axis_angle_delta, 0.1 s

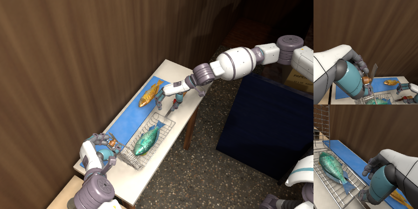R 754 46 111, 6 27 -96, 79 57 21, 43, tips 22 28 153, 33 91 155, 9 91 154. L 687 448 342, 13 -80 -59, -99 -16 0, 34, tips 21 -30 153, 30 -85 154, 6 -83 154. Base. Camera 260 701 1167, 40 -47 -79, -75 -66 1

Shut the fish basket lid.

right position: 0.8 -4.9 -0.3; rotation: 0.51 -0.04 0.86 7.8; gripper: 4.0; thumb: 0.0 0.0 0.0; index: 0.0 -0.1 0.0; middle: 0.0 -0.1 0.0
left position: 0.0 0.0 0.0; rotation: 0.43 0.78 -0.46 0.1; gripper: 2.7; thumb: 0.0 -0.4 0.0; index: 0.0 0.4 0.0; middle: 0.0 0.5 0.0
base: 0.0 0.0 0.0
